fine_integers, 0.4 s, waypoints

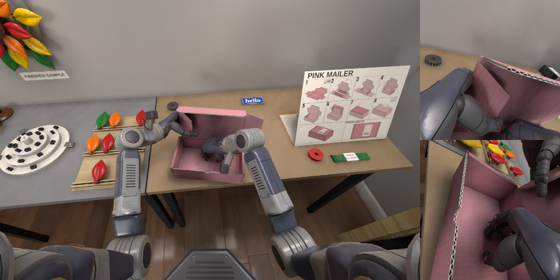R 485 -10 817, 8 -1 -100, 50 86 3, 27, tips 9 28 123, 25 70 125, 6 69 126, -10 40 67, -21 39 60. L 556 59 932, 8 -88 -46, -100 -9 0, 33, tips 14 -14 125, 21 -67 126, 4 -57 126, -13 -57 121, -28 -66 109. Base. Head 0 52. Camera 105 1 1432, 61 0 -79, 0 -100 0
48523,-1019,81717,7977,29568,111,2704,889,2768,12319,2478,7002,12489,622,6942,12555,-953,3991,6655,-2089,3880,6002,55617,5875,93171,16331,-15005,9905,3280,1397,-1405,12472,2093,-6686,12569,445,-5686,12570,-1263,-5738,12150,-2792,-6577,10922,0,0,0,10,9090

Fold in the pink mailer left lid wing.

48192,-1339,80037,7940,29654,-358,2598,1352,2752,12433,2481,6932,12557,621,6952,12560,-956,3998,6656,-2068,3872,6005,55714,5435,93044,16291,-15048,9818,0,1748,-4709,11662,2043,-5054,12055,457,-4962,12164,-1169,-5390,12053,-2793,-5795,10913,15,24,-4,20,9088
